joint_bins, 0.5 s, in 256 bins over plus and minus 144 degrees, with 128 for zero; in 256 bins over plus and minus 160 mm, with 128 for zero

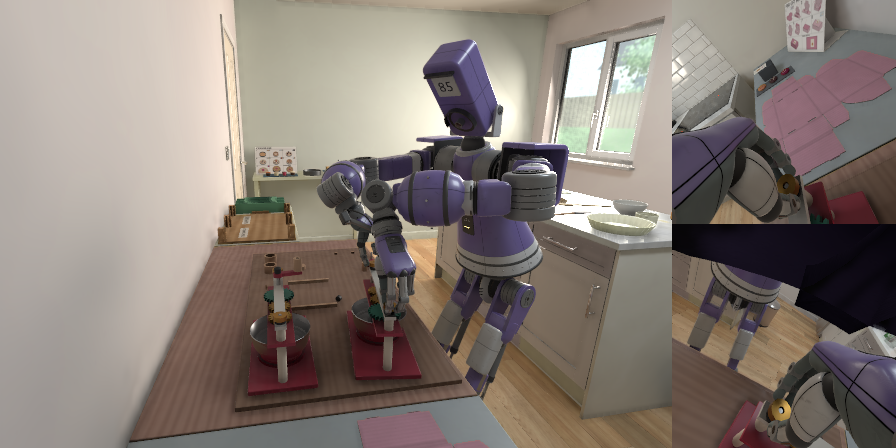R joints 105 -3 -88 50 122 -99 -103, 445 88 181, -1 0 -100, -93 36 1, 22, tips 15 26 125, 24 63 126, 6 64 126, -10 40 66. L joints 110 44 -97 92 61 -108 125, 533 300 181, 0 1 -100, -15 -99 -1, 21, tips 15 -28 125, 24 -63 126, 6 -65 126, -10 -40 66. Torso joints 487. Base. Camera 913 870 542, -40 -88 -28, -91 41 0

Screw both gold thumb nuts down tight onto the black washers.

130 147 125 159 122 163 178 12 129 141 124 127 121 127 128 123 126 128 128 126 130 144 126 143 121 156 89 9 129 116 124 127 134 126 128 133 126 128 128 124 127 128 128 128
